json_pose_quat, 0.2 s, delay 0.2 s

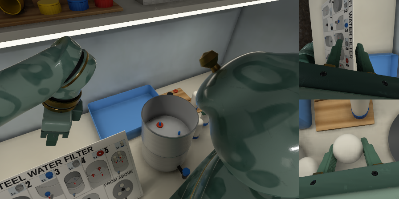R 325 -467 115, 57 -6 -82, -13 -99 -1, 47. L 416 192 432, 26 33 -91, 88 -46 9, 28. Base. Camera 91 196 784, 51 -51 -69, -68 -73 3
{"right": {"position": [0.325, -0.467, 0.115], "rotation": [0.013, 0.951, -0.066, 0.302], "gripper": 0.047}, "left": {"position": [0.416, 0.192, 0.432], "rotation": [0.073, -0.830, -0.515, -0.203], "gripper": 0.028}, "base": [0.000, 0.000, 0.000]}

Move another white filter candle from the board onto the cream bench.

{"right": {"position": [0.325, -0.467, 0.099], "gripper": 0.037}, "left": {"position": [0.416, 0.192, 0.431]}}
